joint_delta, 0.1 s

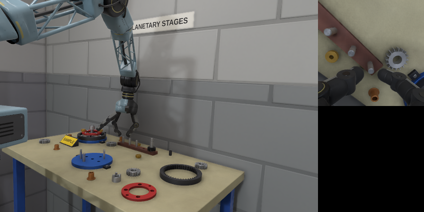R joints 20 57 26 81 -23 50 -102, 837 -33 69, -2 7 -100, -40 91 8, 22, tips 0 -24 176, 30 125 156, 0 21 178, -30 125 156. Torso joints 585. Base. Camera -239 -569 348, 94 31 -11, 32 -95 5

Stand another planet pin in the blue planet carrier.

R497512496498496489502498t500502500i500500499m500499500r500500499
